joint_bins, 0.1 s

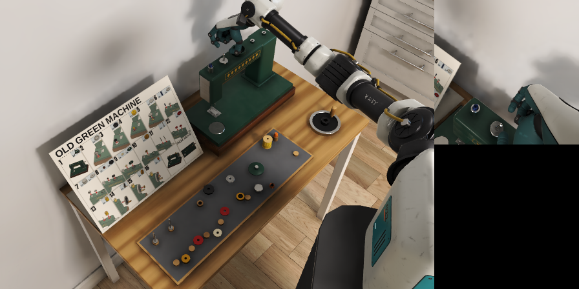R joints 39 54 54 57 -69 -6, 499 -657 293, 7 20 -98, 94 -35 0, 21, tips 17 22 106, 17 72 108, 6 43 72, -10 40 64, -21 40 57. Torso joints 427. Base. Camera 261 391 1222, 15 -59 -80, -97 -24 0

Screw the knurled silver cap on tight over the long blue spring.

130 128 129 127 126 129 56 128 128 128 128 128 128 128 128 128 128 128 129 128 128 128 128 128 128 128
